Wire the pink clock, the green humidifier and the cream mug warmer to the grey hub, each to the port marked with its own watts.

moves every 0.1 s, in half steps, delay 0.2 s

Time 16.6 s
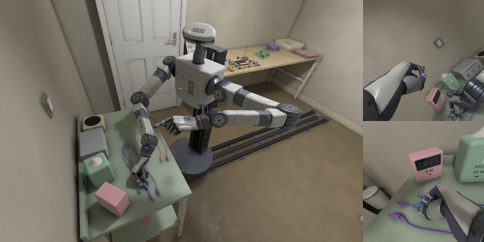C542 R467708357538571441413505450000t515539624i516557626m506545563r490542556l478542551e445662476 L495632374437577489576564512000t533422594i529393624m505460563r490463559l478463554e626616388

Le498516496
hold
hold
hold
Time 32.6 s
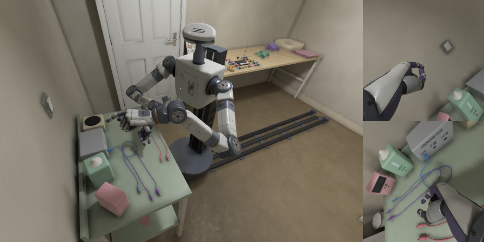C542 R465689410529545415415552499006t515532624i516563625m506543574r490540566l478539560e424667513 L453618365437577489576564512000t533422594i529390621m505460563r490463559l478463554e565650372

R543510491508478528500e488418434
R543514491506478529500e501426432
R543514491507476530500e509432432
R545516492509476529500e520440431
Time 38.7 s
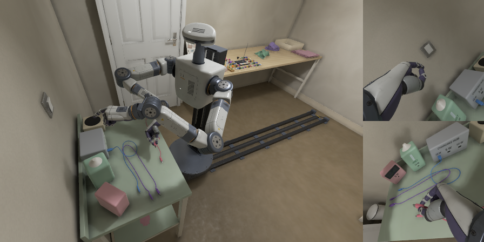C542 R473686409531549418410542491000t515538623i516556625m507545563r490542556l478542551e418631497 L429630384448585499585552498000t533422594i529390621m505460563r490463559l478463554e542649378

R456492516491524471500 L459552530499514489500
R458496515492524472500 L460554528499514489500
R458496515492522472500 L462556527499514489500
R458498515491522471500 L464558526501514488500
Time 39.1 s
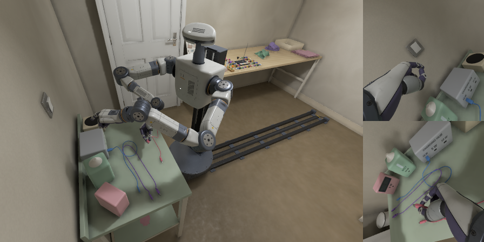C542 R464683412525537410420560503000t515538623i516556625m507545563r490542556l478542551e414635508 L421641390455589503588545488000t533422594i529390621m505460563r490463559l478463554e534650382

R456498516491524471500 L466560525498514488500
R456500516491524471500e492510545 L467560524499514489500
R457502513491522471500 L471560522499512489500
R457504513492522472500 L473564521499512489500
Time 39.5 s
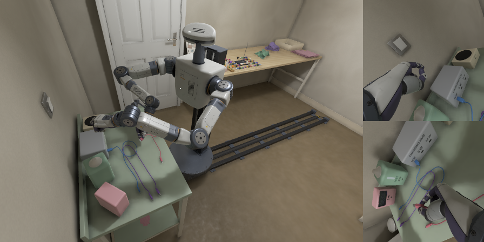C542 R454682415515527405436576511000t515538623i516556625m507545563r490542556l478542551e412638518 L413654396463593507590537478000t533422594i529390621m505460563r490463559l478463554e526651386

R457504513492524472500 L472562519500512491500
R458504515491524471500 L474564518499510494500
R457506513491524471500 L475566517499508494500
R455508512492522472500 L481562515499506494500
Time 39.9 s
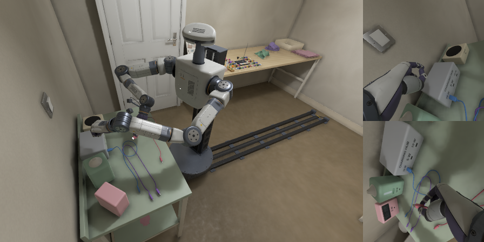C542 R445683418503519402456589516000t515538623i516556625m507545563r490542556l478542551e411641528 L408667401471595510590531470000t533422594i529390621m505460563r490463559l478463554e520653392

R455510512492524472500 L486560512e489512517
R455512512491524471500 L490554507
R454514511491524471500 L494546505
R450518513491522471500e502502533 L496540502
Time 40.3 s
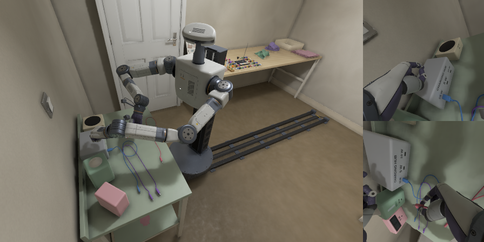C542 R435684421490514401479596516000t515538623i516556625m507545563r490542556l478542551e411644535 L404680404474596510590527466000t533422594i529390621m505460563r490463559l478463554e517656396

R449522511491522471500 L498534501
R444528509492522472500 L500528500
R446536508492522472500 L502522499
R448540505493520479500 L502520499
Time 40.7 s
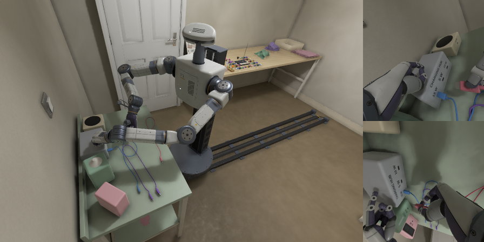C542 R423688423476511404503599511000t515538623i516556625m507545563r490542556l478542551e412645542 L403688404474596510590528466000t533422594i529390621m505460563r490463559l478463554e517659398

R455542501496512484500 L502518499
R465540498498506492500 L502520499i500502501
R476538497 L502522499i500504501
R487524496 L500520500i500505502
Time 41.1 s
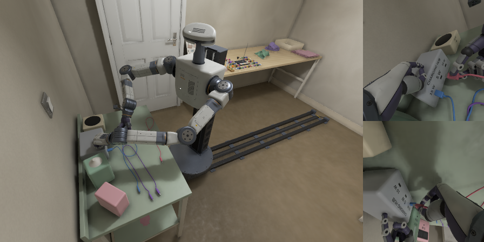C542 R413696424466512407518598506000t515538623i516556625m507545563r490542556l478542551e413649544 L404691404473596510590529467000t533422594i529387620m505460563r490463559l478463554e518661399

R494510497 Li500506502
hold
hold
Li499509504
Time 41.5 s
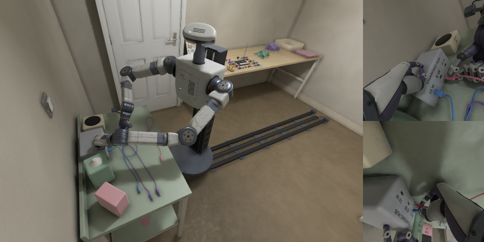C542 R410700424466512407518598506000t515538623i516556625m507545563r490542556l478542551e413650543 L404692404472595511589531467000t533422594i529385619m505460563r490463559l478463554e518662399

hold
R497502499 Li499510504
R495502498 L500518500i500509504
Li500510504
R497502499 Li500511504
hold
Rt504518493r500501500 Li499512504
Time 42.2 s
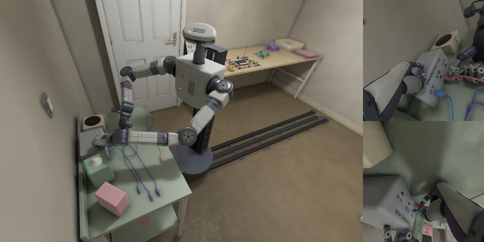C542 R410700424466512407518598506000t515538623i516556625m507545563r490542556l478542551e413650543 L404691404471595511589531467000t533422594i529387620m505460563r490463559l478463554e518662399

Li499513504
R495504498 L500522500i499513504
R489506497502500499500 L501528497i500514505
R486508494 L503534496
R485508492 L503538496i499515505
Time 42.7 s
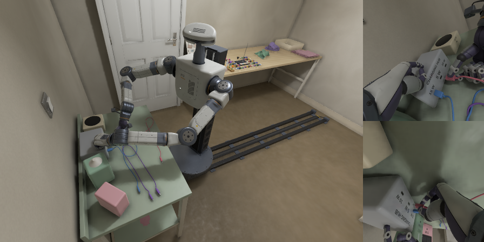C542 R410701424466512407518598506000t516538623i516556625m507545563r490543556l478542551e413650543 L403691404471595511589531467000t533422594i529388620m505460563r490463559l478463554e518662399

R488506495 L502540499
R492504497502500499500
Li498518506
Li498519506
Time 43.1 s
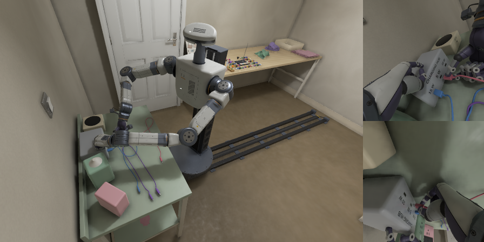C542 R408701423466512407518598506000t516538623i516556625m507545563r490543556l478542551e413650542 L404692404469594512588533467000t533422594i529385619m505460563r490463559l478463554e519663399

Li498520506
Li498521507
R495504498 Li498521507
R494506497 Li498522507
Li498523507
Li498524507
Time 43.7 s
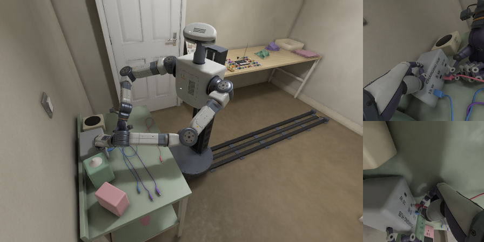C542 R407702423466513407518598507000t516538623i516556625m507545563r490543556l478542551e413650542 L404692404469594512588534467000t533422594i529385619m505460563r490463559l478463554e519663399

R495504498 Li498525507
Li498526507
hold
R495504496 Li498527507
R493504495e497492495
R491502496 Li498528506
R491502496 L501538497i498528506
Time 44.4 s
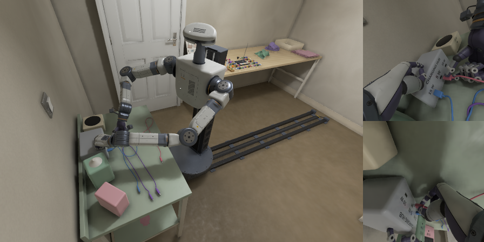C542 R407702423466513407518598507000t516538623i516556625m507545563r490543556l478542551e413649541 L404692404468594512588534468000t533422594i529387620m505460563r490463559l478463554e519663399

R491504496 Li497529506
R488504495
hold
R491504496 Li498529506
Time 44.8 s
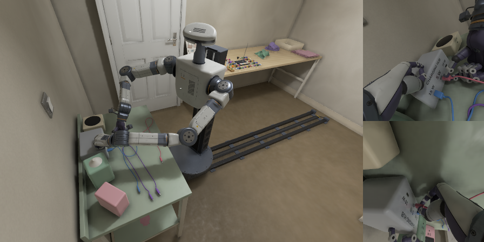C542 R406701422466513407518598507000t516538623i516556625m507545563r490543556l478542551e413649541 L403692404468594513588534468000t533422594i529389621m505460563r490463559l478463554e519663399

hold
hold
R491504496499502498500t503522491i504477489
Rt504529486i506470484 Li497530506
R488504495500500496500t504530485i506469483 L505540497
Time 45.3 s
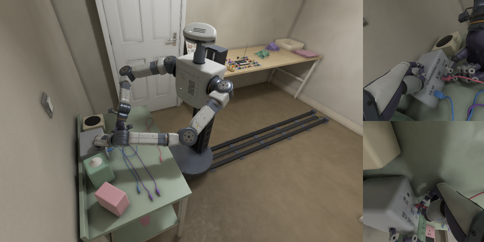C542 R406702422466513407519598507000t516538623i516556625m507545563r490543556l478542551e413649541 L403692404468594512588534468000t533422594i529389621m505460563r490463559l478463554e519663399

R485504492500500496500t505530485i506468482
R484504490498502496500 L508540498
R482504491498502496500 Li498531506
R480502492 L508540498
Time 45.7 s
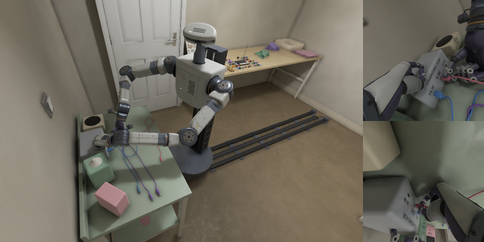C542 R405702422466513407521598506000t514539623i516556625m507545563r490543556l478542551e413648541 L403692404468594512588534468000t533422594i528389621m505460563r490463559l478463554e519663399

R479500491t506531484 L510540497i499532506
R477500490 L510540497i500532506
R476498488 L510540497i500533506
hold
